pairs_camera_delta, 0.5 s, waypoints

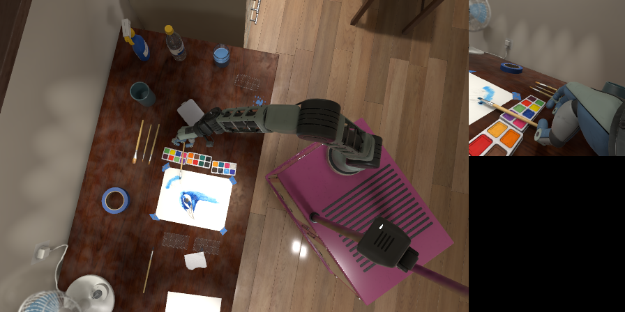R -225 -44 1170, -32 52 79, -95 -14 -29, 13, tips 14 21 91, 14 57 92, 5 36 63, -9 33 55, -18 33 50. Camera 1196, 0 -9 -100

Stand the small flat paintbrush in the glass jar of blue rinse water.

position x=-1 y=+7 z=+11 grip=-1 thumb thumb_x=+0 thumb_y=+0 thumb_z=+0 index index_x=+0 index_y=+0 index_z=+0 middle middle_x=+0 middle_y=+0 middle_z=+0 little little_x=+0 little_y=+0 little_z=+0
